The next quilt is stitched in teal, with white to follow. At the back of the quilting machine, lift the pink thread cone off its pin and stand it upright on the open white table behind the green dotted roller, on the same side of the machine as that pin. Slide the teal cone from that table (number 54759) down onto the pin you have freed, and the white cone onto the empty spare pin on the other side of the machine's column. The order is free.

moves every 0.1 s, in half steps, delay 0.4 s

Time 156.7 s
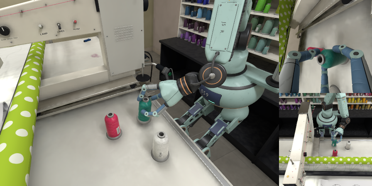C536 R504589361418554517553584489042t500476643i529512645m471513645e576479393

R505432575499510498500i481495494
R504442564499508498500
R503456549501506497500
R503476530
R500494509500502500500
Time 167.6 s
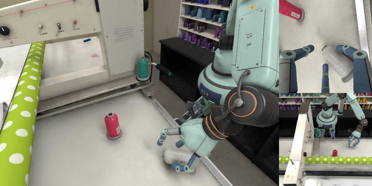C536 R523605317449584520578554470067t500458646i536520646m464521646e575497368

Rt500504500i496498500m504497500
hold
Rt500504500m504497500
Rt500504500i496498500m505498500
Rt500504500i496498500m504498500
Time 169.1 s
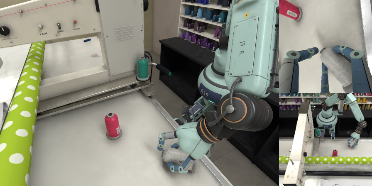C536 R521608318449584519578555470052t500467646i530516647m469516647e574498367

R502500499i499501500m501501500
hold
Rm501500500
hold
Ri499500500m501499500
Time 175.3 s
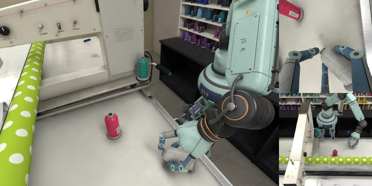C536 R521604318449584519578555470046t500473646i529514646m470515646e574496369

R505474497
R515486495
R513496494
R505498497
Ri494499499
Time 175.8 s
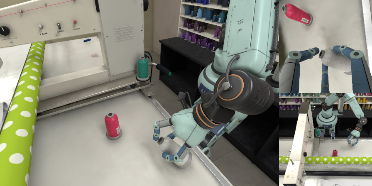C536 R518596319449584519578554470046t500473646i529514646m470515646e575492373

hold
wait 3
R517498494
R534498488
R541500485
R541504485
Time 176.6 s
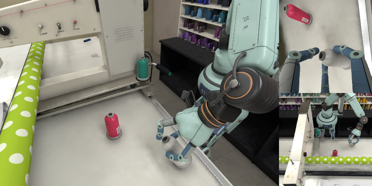C536 R520595319449584520578555470046t500473646i529514646m470515646e576492372

R535508486
R528510489
R515506495
hold
R498502501
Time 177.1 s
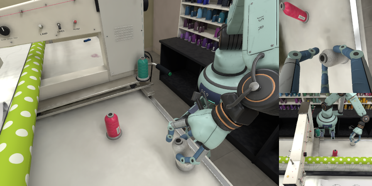C536 R528595316449584519578555470045t500473646i530514646m470514646e579492371

hold
hold
hold
hold
hold
hold
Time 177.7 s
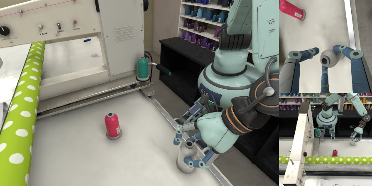C536 R532596314449584519578554470045t500473646i530514646m471514646e580492370

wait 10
Rt500497500i497501499m503501499
Rt500490501i503505500m497504500
Rt500485501i507507501m493507501
Rt500487501i508507501m492507501
hold
Ri503502500m497502500
hold
hold
hold
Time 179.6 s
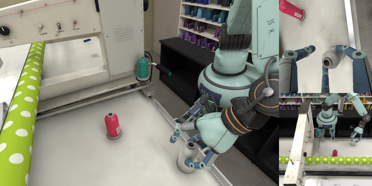C536 R532596314449584519578554470067t500458647i536520647m464521647e580492370

R502500499500496504500t500497500i502502500m498501500
R505498497500492509500
R508498498502488513500
R507500497502488514500
R505500497503486516500
R504500500503486516500
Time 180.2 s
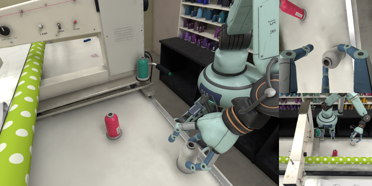C536 R532596314446582518577557472074t500455647i539523647m461522647e581492370

R506500499502486514500
R505500497502486514500
R504502498503486516500
R503502501503488516500
R503502501503488516500
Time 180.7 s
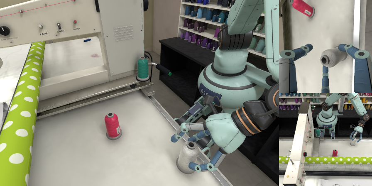C536 R533596313433573512571568483075t500454647i540523647m461523647e584491369

R502502499503486516500
R500504500503486516500
R500502500502486514500
R500502500502488513500
R501502502501492511500
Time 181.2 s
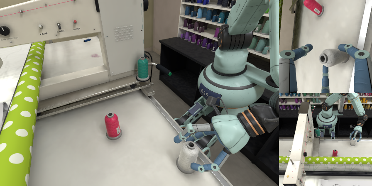C536 R534596313423563506563578493075t500454647i540523647m461523647e586492368

R501502502502494508500
hold
R498500501501498502500
hold
Rt500512500i490494500m511494500
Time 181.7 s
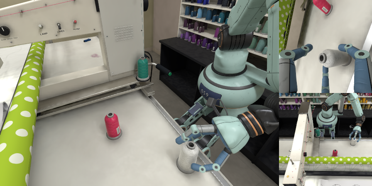C536 R533596313415553498553585500075t500454647i540523647m461523647e587493366

hold
Rt500513500i489494500m511494500
Rt500505499i496497499m504498499
Rt500503499i495497498m506497498
R500500500t500507497i489493496m512493495
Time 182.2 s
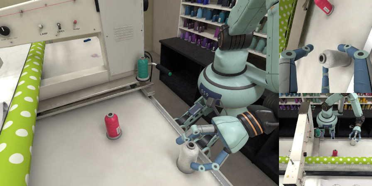C536 R533596313415552497552585501065t500460647i536521647m465520647e587493366

Rt500512495i482490493m519489492
Rt500511496i482490493
Rt500506498
Rt500503499i482494494m518494494
hold
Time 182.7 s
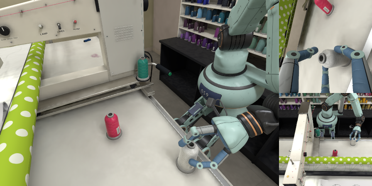C536 R533596313415552497552585501045t500474644i530514646m471514646e587493366

hold
R499474503500498500500
R496444506500494500500
R493416517499486498500
R487402528501478497500
R483394539503470496500i482495494m518495494
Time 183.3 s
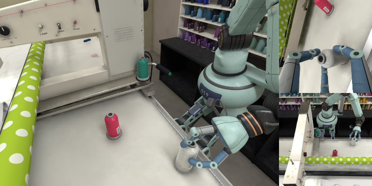C536 R533596313415552497552585502042t500477643i530513646m471512645e587492367

R483398543504466494500
R483404548504464494500
R484412550502464495500
R484426550502464495500
R482436551502464495500
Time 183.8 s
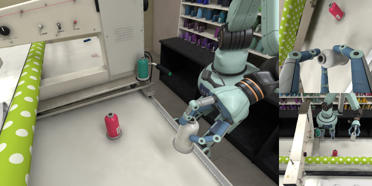C536 R530572319418554481553584513042t500477643i530513645m471512645e588473395

R485450552502464495500i481495494
R489460552501464497500
R491470551501464497500
R496484553501464497500m519495494
R496494553499462498500
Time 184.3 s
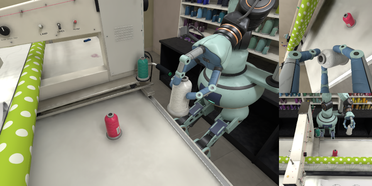C536 R526551332432559456549581533042t500477643i530513645m471512645e598464427

R498506556500462500500
R498516561498462501500
R502526570497464499500
R508534582496464500500
R516538594494466501500i481496494m519496493
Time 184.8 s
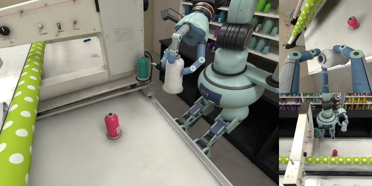C536 R524546346452560436536580548042t500477643i530513646m471512646e611463434

R520536599493472499500
R527532603494478496500
R527522604496486495500
R527514604496494497500
R525508608497500499500t500502500
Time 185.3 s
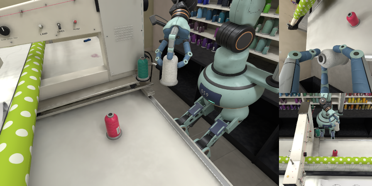C536 R526553365473558423519582555042t500477643i530513646m471513646e610463424

R522504607500504500500
R521500610504510498500
R518494609504512498500
R509488608504514500500
R499486609506516499500
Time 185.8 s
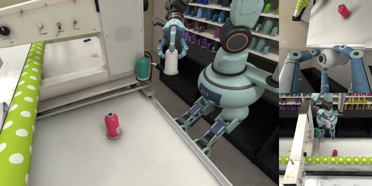C536 R533558394482554418515584552042t500477643i530513646m471513646e601464419

R482484606506518499500
R467482602506518499500m520496493
R451482597506516499500
R441486586504514500500
R441490563504512500500
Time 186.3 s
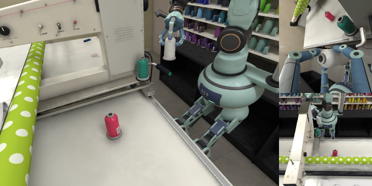C536 R536556423472556422520583552042t500477644i530513646m471513646e595465421

R449492542504508498500t500502499
R467496520
hold
R498500501501502502500
hold
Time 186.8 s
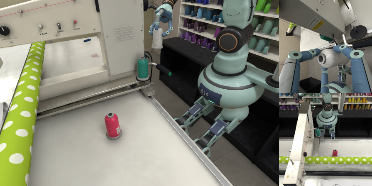C536 R522551448461559429527581552042t500477644i530513646m472513646e586467433

hold
R478500510502502499500
R455500521502504499500
R431496522502504499500i480496494
R417492511502504499500
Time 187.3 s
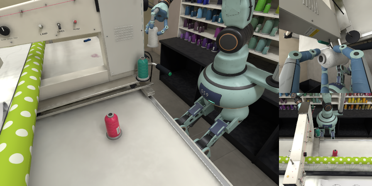C536 R519551450460559430528581552042t500477643i530513646m472513646e585467433

R417496488504504498500
R427506473m520496493
R449514471503502501500
R470520479
R489514490
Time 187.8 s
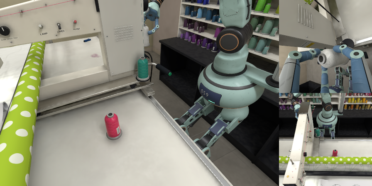C536 R505550453459561432530580553042t500477643i530514646m472513646e579469438

Ri480496493
R500500500
hold
hold
R502504499
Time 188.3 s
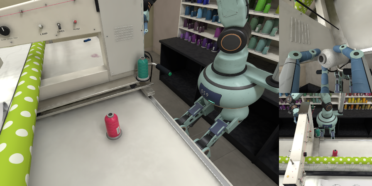C536 R493554447458562434531578554042t500477643i530514646m472513646e574471438

R502508499
R500510500
R501512502
R501512502
R500510500
R500508500
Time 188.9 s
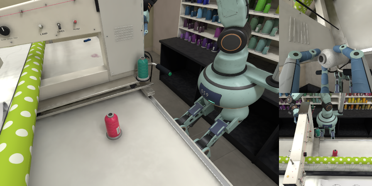C536 R493555447458562434531579554042t500477643i530514646m472513646e574472438

hold
hold
R500502500
R500516500i480497493
R500534500
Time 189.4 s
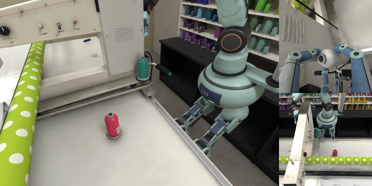C536 R493558447458562434531579554042t500477643i530514646m472513646e573472439

R500550500
R500556500
R500548500i480496493
R500538500
R502526499
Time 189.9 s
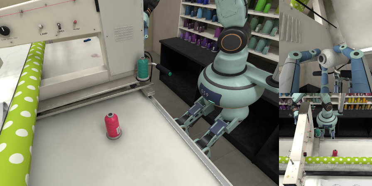C536 R493563447458562434531579554042t500477643i530514646m472513646e570474442

R502516499t500501500i485495496m515495495
Ri495499499m506499499
Rt500499500i501501500m499501500
Rt500497500i502502500m497502500
Rt500495500i504503500m496503500
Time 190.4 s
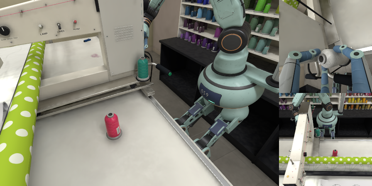C536 R493574447458562434531579554042t500477643i530514646m472513646e565477445

Rt500485502i509507500m491507500
Rt500485502i507506500m493507500
Rt500488502i503504500m496505500
Rt500494501
Rt500497501
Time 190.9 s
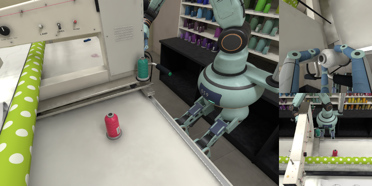C536 R493575447458562434531578554050t500473644i533516646m468515646e565477445

Rt500498501
Rm500500501
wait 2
R509486514t500497500i502502501m498502500
R517470527
R524456537
R527448543
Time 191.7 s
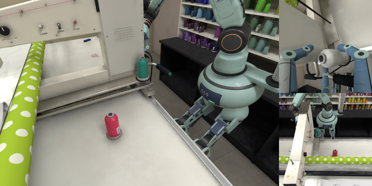C536 R493575447458562434531578554070t500457647i538521646m462521647e565477445

R530448544500498500500m499500500
R526452541
R520462533
R512474521
R507488510
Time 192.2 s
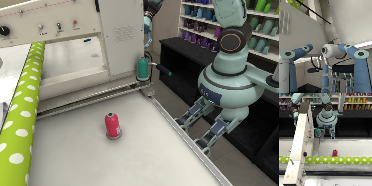C536 R499565456458562434531578554075t500454647i540523647m461523647e571474445

hold
R500500500
hold
hold
hold
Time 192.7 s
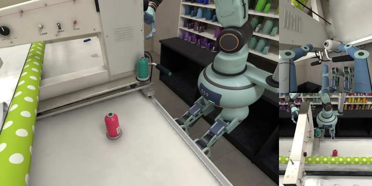C536 R503557462458562434530578554076t500454647i540523647m460523647e573473445

hold
hold
hold
hold
hold
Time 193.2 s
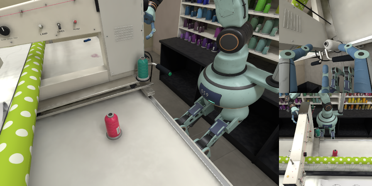C536 R503557462458562434530578554076t500454647i540523647m460523647e573473445

hold
hold
hold
hold
hold
